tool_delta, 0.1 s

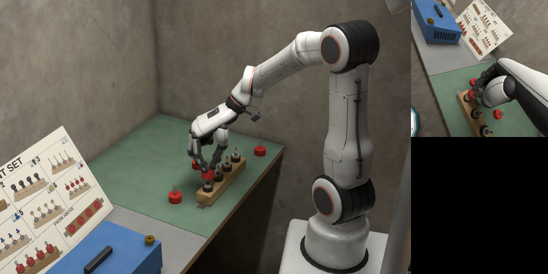R 4 822 1279, -1 100 -2, -100 -2 -9, 3, tips 21 53 177, 33 77 178, 9 78 178, -14 59 83, -31 58 75. Base. Camera 959, 0 49 87, 100 1 0

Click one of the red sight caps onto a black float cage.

R500500505500500500497t501505499i499497499m500498499r500500501l500500500 B500500500
